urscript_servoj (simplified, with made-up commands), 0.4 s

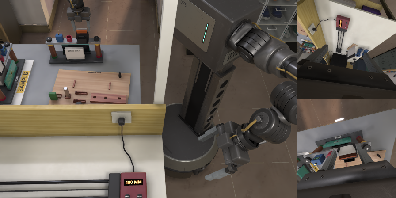R joints 120 77 -133 111 -74 1 67, 382 -534 199, 0 0 -100, -82 57 0, 64. L joints 150 74 -124 108 -72 22 95, 499 454 468, 47 -33 -82, 57 82 0, 110. Torso joints 826. Base. Camera 867 605 1226, -38 -44 -81, -79 61 4
right: servoj([2.0880, 1.3376, -2.3271, 1.9378, -1.2994, 0.0181, 1.1631])
right: rq_move(107)
left: servoj([2.6140, 1.2902, -2.1721, 1.8828, -1.2481, 0.3868, 1.6533])
left: rq_move(0)
set_torso([0.826])
set_base([0.000, 0.000, 0.0000])

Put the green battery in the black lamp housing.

right: servoj([2.1411, 1.3124, -2.2843, 1.9462, -1.3772, 0.0708, 1.0989])
left: servoj([2.6119, 1.2893, -2.1732, 1.8794, -1.2464, 0.3871, 1.6508])
set_base([0.000, 0.000, -0.0002])
